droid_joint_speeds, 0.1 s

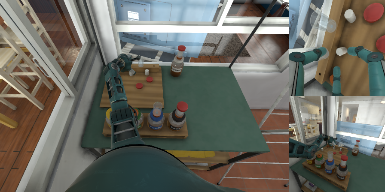R joints -9 42 57 -55 -42 -124, 762 -7 92, 50 -26 -82, -74 36 -57, 56, tips 0 -36 153, 31 18 153, -31 18 153. Torso joints 610. Base. Head -8 55. Camera 102 -10 714, 57 -8 -82, -14 -99 0

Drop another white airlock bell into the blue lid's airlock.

[0.01, 0.02, -0.07, -0.04, 0.03, 0.06, 0.62, 0.000, 0.000, 0.000, 0.000, 0.000, 0.000, 0.000, 0.000, 0.000, 0.000, 0.000, 0.000, 0.00, 0.00, 0.00]
